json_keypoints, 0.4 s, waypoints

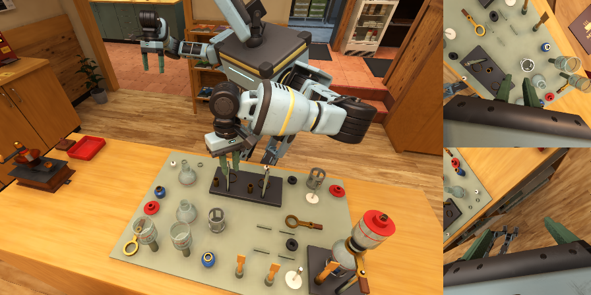R 422 -331 330, 22 21 -95, 30 -94 -14, 110. L 485 366 289, 2 15 -99, 98 -18 0, 24. Base. Camera 738 690 750, -42 -60 -68, -82 58 -1
{"right": {"points": [394.9, -356.5, 444.1, 402.1, -269.4, 339.3, 441.1, -392.1, 320.7]}, "left": {"points": [482.3, 349.0, 407.3, 506.8, 362.4, 288.5, 463.2, 370.6, 288.7]}, "base": [0.0, 0.0, 0.000]}

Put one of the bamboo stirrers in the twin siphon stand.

{"right": {"points": [394.7, -357.3, 443.9, 402.4, -269.4, 339.7, 440.9, -392.1, 320.2]}, "left": {"points": [497.4, 423.8, 383.6, 517.1, 447.9, 265.6, 473.0, 443.2, 265.6]}, "base": [0.0, 0.1, 0.000]}
